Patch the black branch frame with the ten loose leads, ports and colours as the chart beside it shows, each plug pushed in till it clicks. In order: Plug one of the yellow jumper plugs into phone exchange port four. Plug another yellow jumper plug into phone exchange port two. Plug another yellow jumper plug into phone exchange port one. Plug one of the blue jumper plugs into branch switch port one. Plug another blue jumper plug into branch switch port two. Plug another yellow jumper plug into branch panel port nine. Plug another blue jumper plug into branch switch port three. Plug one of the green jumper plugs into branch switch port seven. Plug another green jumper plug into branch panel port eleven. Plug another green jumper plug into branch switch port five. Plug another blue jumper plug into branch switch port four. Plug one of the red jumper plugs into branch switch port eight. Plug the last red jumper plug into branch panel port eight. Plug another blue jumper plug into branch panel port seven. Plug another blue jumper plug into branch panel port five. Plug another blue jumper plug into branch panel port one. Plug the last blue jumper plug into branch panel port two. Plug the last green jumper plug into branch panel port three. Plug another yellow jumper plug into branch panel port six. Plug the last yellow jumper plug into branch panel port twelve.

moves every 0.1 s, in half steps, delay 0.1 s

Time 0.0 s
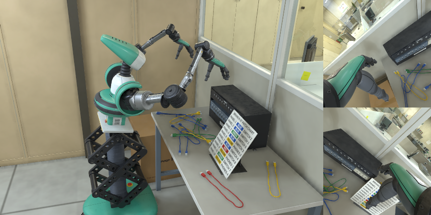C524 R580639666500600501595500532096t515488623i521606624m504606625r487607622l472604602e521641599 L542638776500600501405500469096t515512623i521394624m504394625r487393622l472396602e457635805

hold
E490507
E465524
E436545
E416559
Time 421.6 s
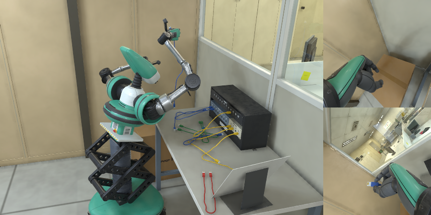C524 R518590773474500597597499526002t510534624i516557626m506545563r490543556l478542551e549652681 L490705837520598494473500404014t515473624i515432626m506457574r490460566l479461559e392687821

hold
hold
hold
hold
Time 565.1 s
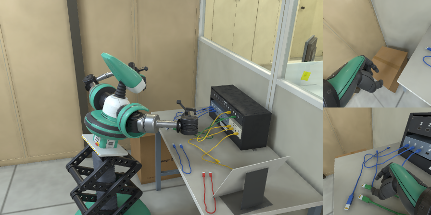C524 R537739728452581534554496584014t515526624i515567625m506544574r490540566l479539560e540686607 L468705796520598494474500403014t515473624i515432626m506457574r490460566l479461559e371687779

R478524511
R474532513500502497500t500502500i500497500
R479536512t499505500i500495500
R486532510i500495500
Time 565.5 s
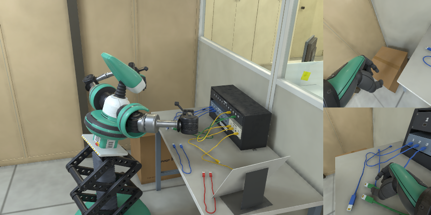C524 R533744730453582534554496584013t515527624i515567626m506544574r490540566l479539560e541686610 L468705796520598494474500403014t515473624i515432626m506457574r490460566l479461559e371687779

R491524506t500504500i501494500
R496516502t501504500i501494500
R498510499t500504500i500494500
R500506500t500504500i500496500
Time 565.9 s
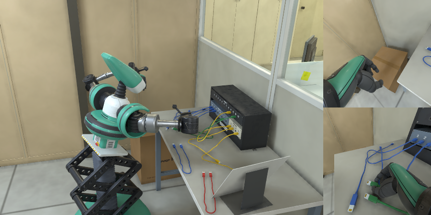C524 R531749732454582534554496584005t515532624i516560626m506544574r490540566l479539560e541688613 L468705796520598494474500403014t515473624i515432626m506457574r490460566l479461559e371687779

R500504500t500507498i501491497l500500499
R500504500t501516494i503483493m500500497r500500497l500500497
Rt502524490i504476488
Ri504478490m500500497r500500497l501500497
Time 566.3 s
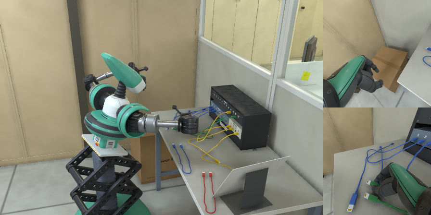C524 R531750732454582534555496584002t515533624i516557626m506544573r490540565l479539559e541688613 L468705796520598494474500403014t515473624i515432626m506457574r490460566l479461559e371687779

Rt502524491i504477490m500500497r500500497l501501497
Rm500500497
Rm500500497r500500497l500500498
Rm500500497r500500497l500500498
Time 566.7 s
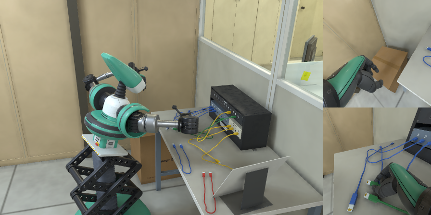C524 R531750732454582534555496584001t515534624i516557625m506544569r490540561l479540555e541688613 L468705796520598494474500403014t515473624i515432626m506457574r490460566l479461559e371687779

hold
Rm500500497r500501498l500501498
R500498500
R500490500
R501476498500502500500m500501498r499501499l500501499e498484499
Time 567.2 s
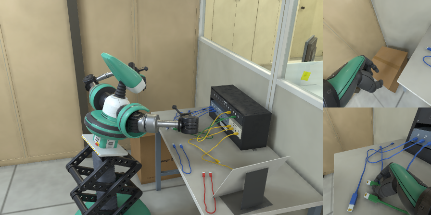C524 R531750732454582534554496584001t515534624i516557626m507544565r490541558l479541552e541688613 L468705796520598494474500403014t515473624i515432626m506457574r490460566l479461559e371687779

R504454501500504500500
R509432501500512500500
R517410500500522500500i505476489r500501499
R527392500500534500500
